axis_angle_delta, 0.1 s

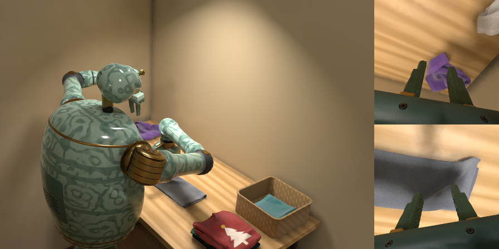R 417 99 95, -2 1 -100, -38 93 2, 46. L 509 490 214, 16 7 -99, -17 98 4, 34. Base. Camera -548 -1109 1041, 60 68 -42, 76 -64 6

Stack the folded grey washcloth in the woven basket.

right position: 0.5 -1.7 0.1; rotation: -0.04 0.03 -1.00 7.0
left position: 0.0 0.0 0.0
base: 0.0 0.0 0.0
